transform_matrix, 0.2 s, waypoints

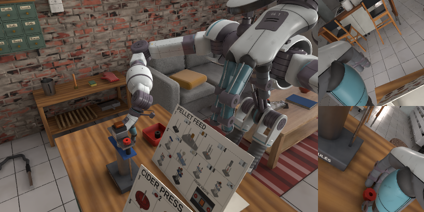R 707 -122 21, 1 0 -100, 100 5 1, 30, tips 22 32 153, 34 83 154, 9 82 154. L 679 524 576, 0 0 -100, -98 -19 0, 119, tips 21 14 152, 30 -130 154, 6 -130 154. Base. Camera 989 773 793, -40 -76 -51, -87 48 -3
right matrix: -0.053 0.999 0.008 0.707 0.999 0.053 0.004 -0.122 0.004 0.008 -1.000 0.021; gripper: 0.030; thumb: 0.022 0.032 0.153; index: 0.034 0.083 0.154; middle: 0.009 0.082 0.154
left matrix: 0.195 -0.981 0.000 0.679 -0.981 -0.195 -0.001 0.524 0.001 0.000 -1.000 0.576; gripper: 0.119; thumb: 0.021 0.014 0.152; index: 0.030 -0.130 0.154; middle: 0.006 -0.130 0.154
base: 0.000 0.000 0.000

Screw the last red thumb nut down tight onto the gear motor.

right matrix: -0.063 0.998 0.005 0.707 0.998 0.063 0.003 -0.122 0.003 0.005 -1.000 0.021; gripper: 0.018; thumb: 0.021 0.037 0.153; index: 0.034 0.076 0.154; middle: 0.009 0.073 0.154
left matrix: 0.189 -0.982 -0.001 0.679 -0.982 -0.189 -0.005 0.523 0.005 0.002 -1.000 0.576
